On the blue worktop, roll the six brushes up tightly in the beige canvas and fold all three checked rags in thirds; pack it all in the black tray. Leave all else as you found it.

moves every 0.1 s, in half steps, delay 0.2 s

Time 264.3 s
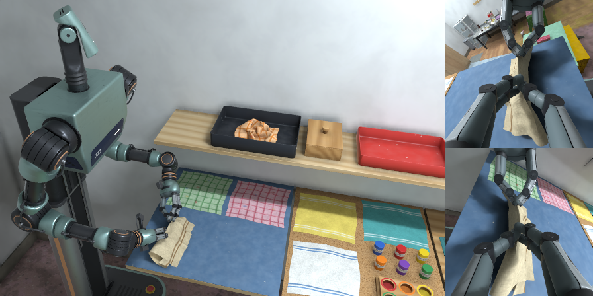C534 R447775512547554569586453479000t500494646i512500646m488504648e344732492 L452775533509555417414547521000t500506646i512500646m488495648e371732600

hold
hold
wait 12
R490504503500500496500 L490504503499500494500
R481510504498500492500 L482508506498500489500
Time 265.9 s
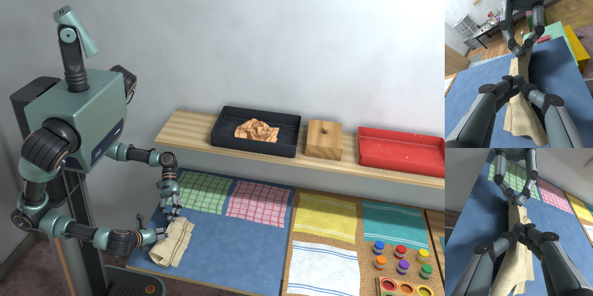C534 R447775512547554569586453479000t500495646i512500646m488504648e344732492 L452775533509555417414546521000t500506646i512500646m488495648e371732600

R477512504497500490500 L478512506498500489500
R478512506497500490500 L478514506497500490500
R480514505499500491500 L480514505498500492500
R484516505498500492500 L483516503499500494500
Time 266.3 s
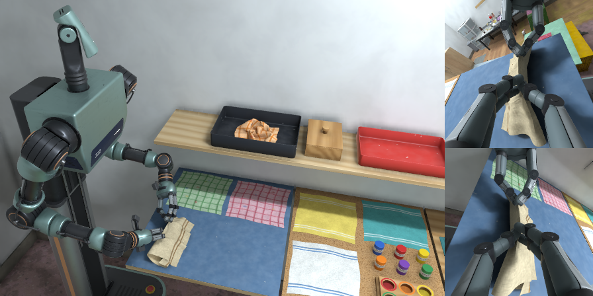C534 R443778513550553569582447480000t500495646i512500646m488504648e339729493 L448778535513552416418553520000t500506646i512500646m488495648e366729602

R484516505 L483516503500500496500
R484518505498500497500 L484518505500500496500
R486520504500500496500 L486520504
R486522504 L486522504499498498500
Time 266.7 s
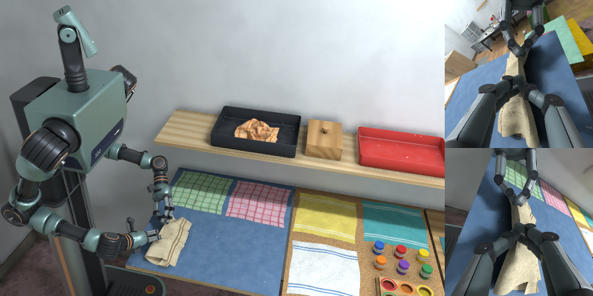C534 R439782514553551568580443481000t500495646i512500646m488504648e336727494 L445782535515551415420557520000t500506646i512500646m488495648e363727602

R485524502499500498500 L486522504501498497500
R488524503497502499500 L486524504501500497500
R488526503497502499500 L488526503501500497500
R490524503t500514493 L490526503m500514494
